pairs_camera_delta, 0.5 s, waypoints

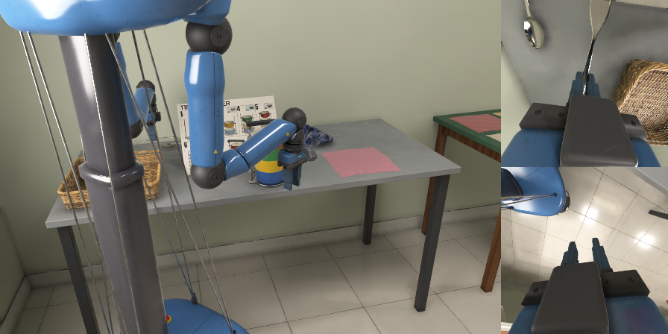R 138 56 1328, 1 90 43, 71 -32 63, 30. L -441 -135 1815, 4 91 42, 11 41 -90, 10. Base. Camera 715, -4 -91 -42

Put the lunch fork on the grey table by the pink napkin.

R: position x=-140 y=-29 z=+57 rotation rx=+3.6 ry=-6.7 rz=+1.5 | L: position x=-39 y=+15 z=-63 rotation rx=+1.2 ry=+28.1 rz=+13.3 grip=-9 | base forward=+0 left=+0 turn_left=+0.0
